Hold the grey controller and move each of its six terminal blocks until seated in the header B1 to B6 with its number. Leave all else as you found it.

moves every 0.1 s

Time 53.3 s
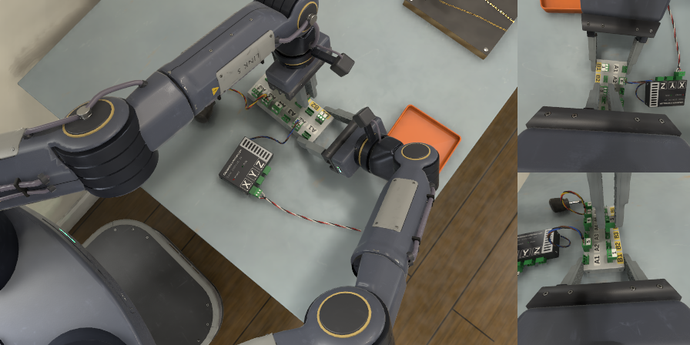C577 R525715322439560552565500576070e524642232 L520703330522596481435500424014e455631285

L496509502e501506502
hold
hold
hold
L499503500
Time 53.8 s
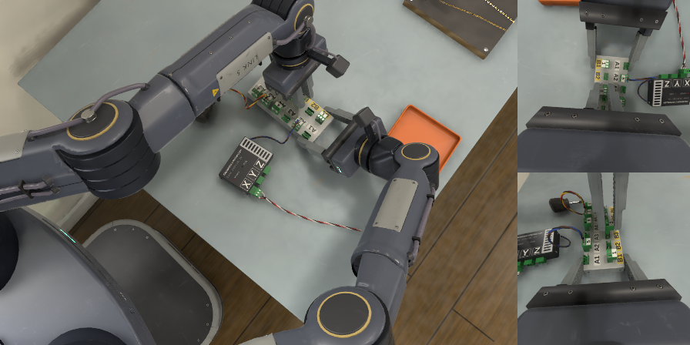C577 R525715322439560552565500576070e524642232 L520705331522596481435500424014e455632285

L499506500
L499508500
L499509500
L499512500
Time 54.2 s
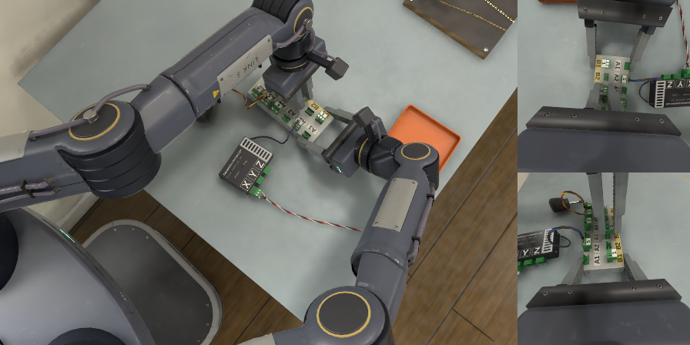C577 R525715322439560552565500576070e524642233 L520707331522596481435500424014e455633286

L499514500
L499509500
R498505499 L499503500
R498502499500500500500 L499500500
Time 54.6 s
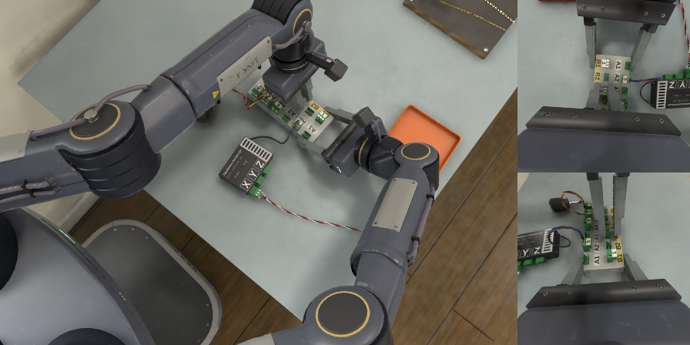C577 R525715322439560552565500576070e524643233 L520708331522596481435500424014e455634286

R498499499501500501500 L499498500
R499498499
L499498500
hold
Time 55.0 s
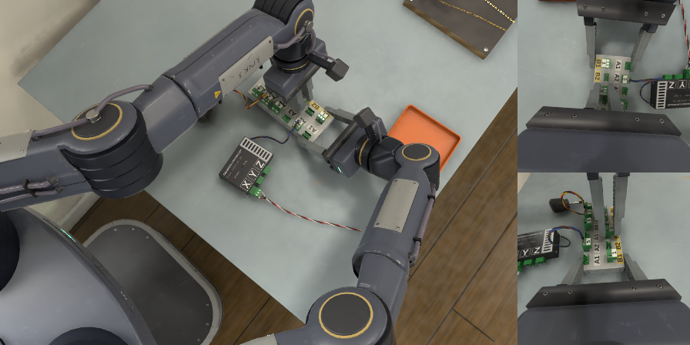C577 R525715322439560552565500576070e525642232 L520708331522596481435500424014e455634285

R498498499
R498499499500500500510 L498498500500500499511
R498499499500500500508
hold
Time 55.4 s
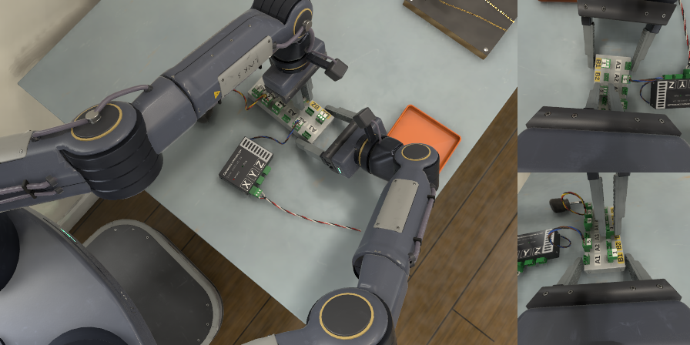C577 R525715321439560552565500576080e525642232 L520708331522596481435500424014e455633285

hold
hold
hold
R498499501 L497498500
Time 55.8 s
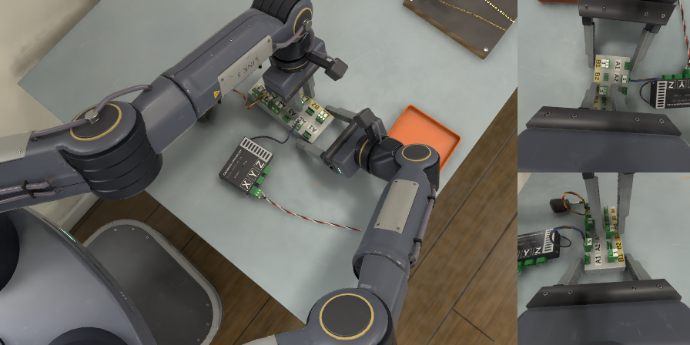C577 R525715321439559553565500576078e525642232 L520708331522596481435500424025e455633285

R494499504 L490491504
R491500507 L481484505
R489500508 L477489492
R489499508 L478499478
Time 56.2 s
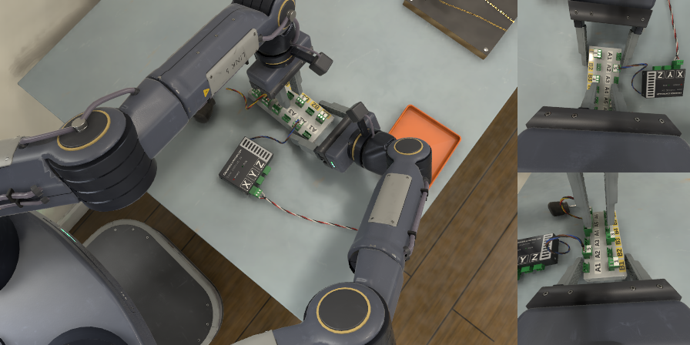C577 R522715324439560552565500576078e524642233 L513704329523596481435501424025e455627281

R490499508 L483510483
R490500508 L488514497
R493500506 L493511504
hold
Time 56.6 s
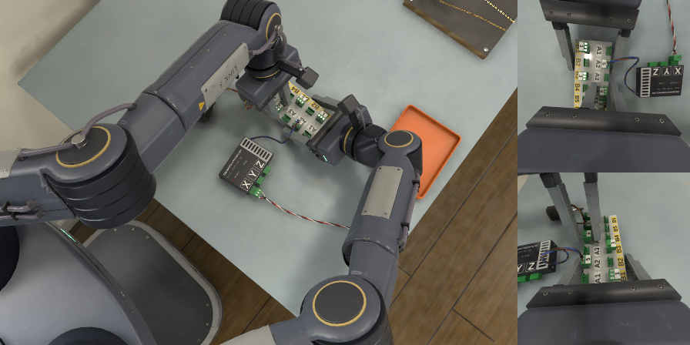C577 R519715327439560552565500576078e523642235 L509708327523596481435500424025e455626276

L498500500
R499499499
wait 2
R498499500500500500460 L499499500500500500475
R498499500500500500460
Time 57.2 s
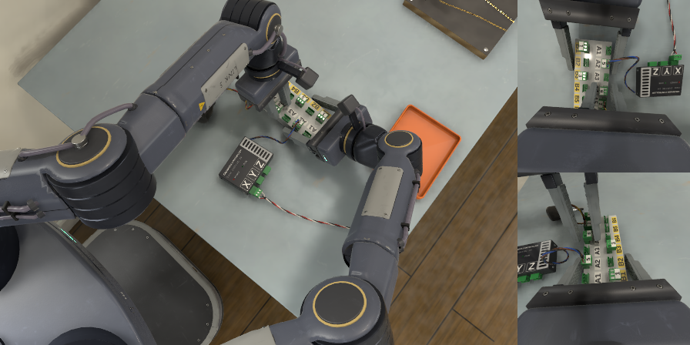C577 R519715327439559553565500576078e523642235 L509708327522596481435500424024e455626276

R499499500500500500460
hold
R498499499500500500460
R498499499500500500490
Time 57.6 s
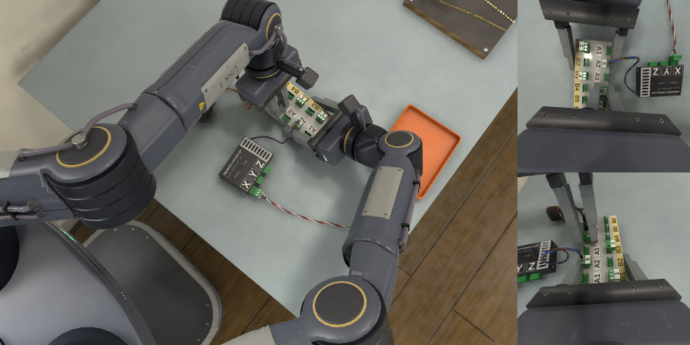C577 R519715327439559553565500576070e523642235 L509708327522596481435500424014e455626276

R498499499500500500490
R498499500500500500490
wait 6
R499504500499499499500 L499496500
R499508500499499498500 L499492500
R499509499499500498500 L499487500
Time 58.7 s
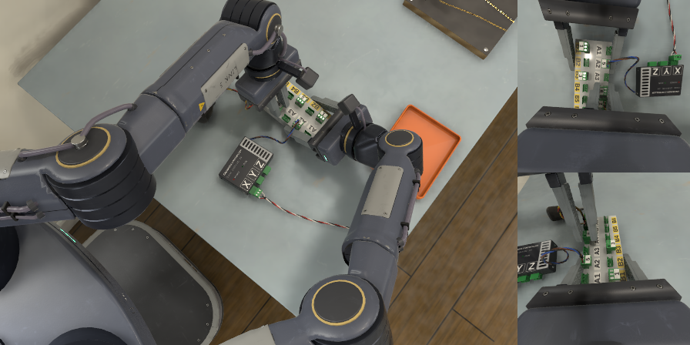C577 R519715327439559552565500576070e523642236 L509708327522596481435500424014e455626276

L500483501
L504486506
L508490512
L507494523
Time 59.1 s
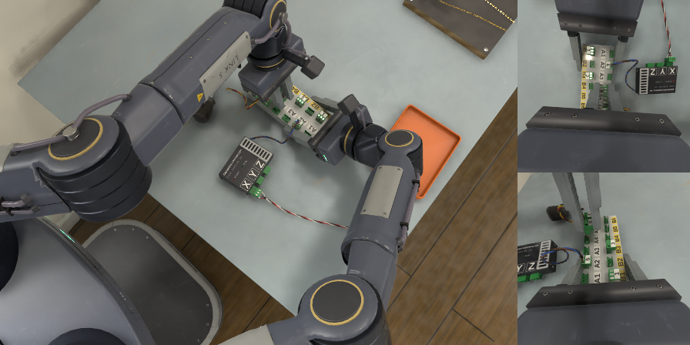C577 R519715327439559552565500576070e523642236 L511702330522596481435500424014e455625279

R499508499 L502497530
L491500530
L482503523e498503514
R499507499 L484507514e500505507
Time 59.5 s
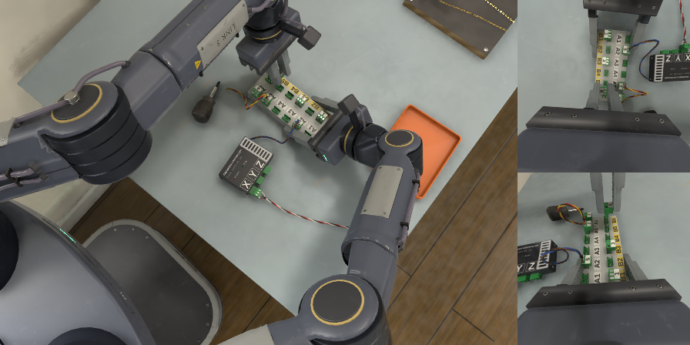C577 R519715327439559552565500576070e523642236 L508702341522596481435500424014e453627289

L491511507
L497508502
L498503500
hold
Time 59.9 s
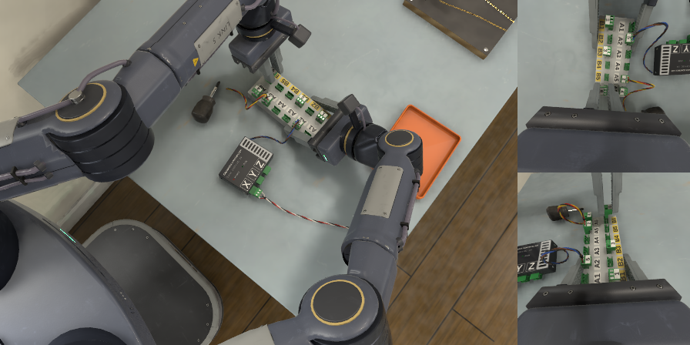C577 R519715327439559552565500576070e523642236 L506705343522596481435500424014e454628289

hold
L499502500
L498505500
L498508500
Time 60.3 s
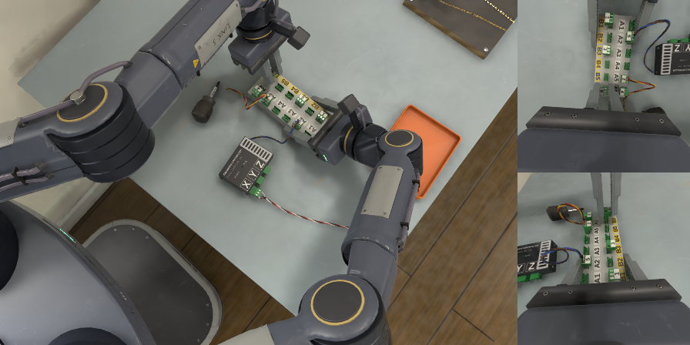C577 R519715327439559552565500576070e523642236 L506707343522596481435500424014e454629289

L499509500
L499512500
L499514500
L499508500
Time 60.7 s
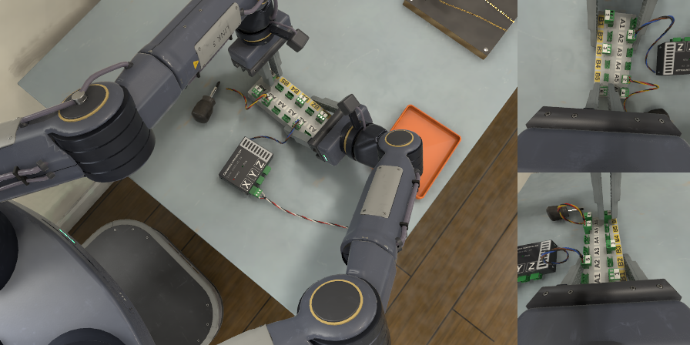C577 R519715327439559552565500576070e523642236 L506708343523596481435500424014e454630290

L499502500
L499500500
L499498500
L499497500
hold
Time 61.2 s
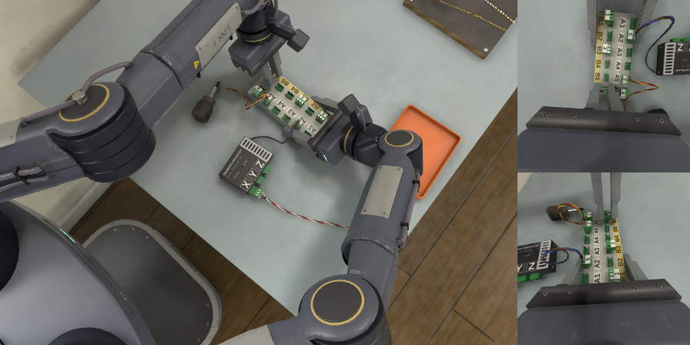C577 R519715327439559552565500576070e523642236 L506708343522596481435500424014e454630290

hold
L499497500500500500511
hold
hold
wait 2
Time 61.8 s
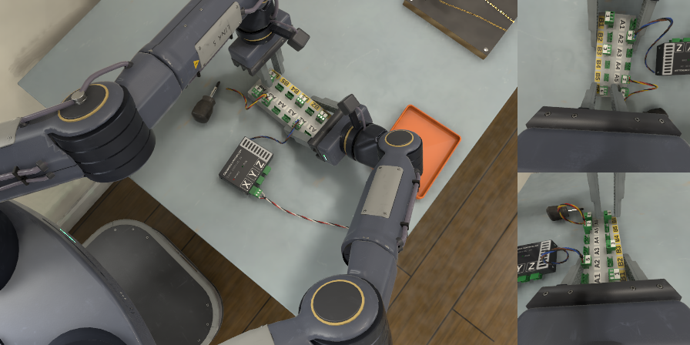C577 R519715327439559552565500576070e523642236 L506707343522596481435500424025e454629289

hold
L498496499498500498500
L497487498495500495500
L494484495492500492500
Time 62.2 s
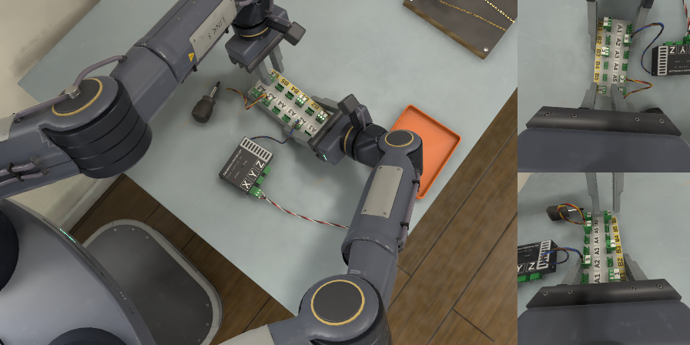C577 R519715327439559552565500576070e523642236 L505704343527593477435500424025e453627290

L490489489490500489500
L487496484489500487500
L487501483489500487500
L489508488491500490500
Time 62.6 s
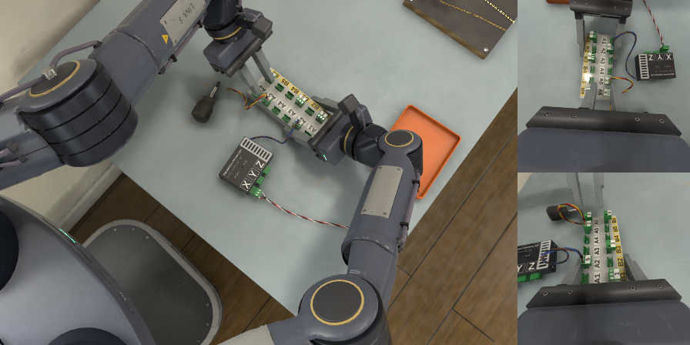C577 R519715327439559552565500576070e523642236 L500703336543582463435500424025e451620292

L493514494495500495500
L497513498498500498500
L499507499
hold
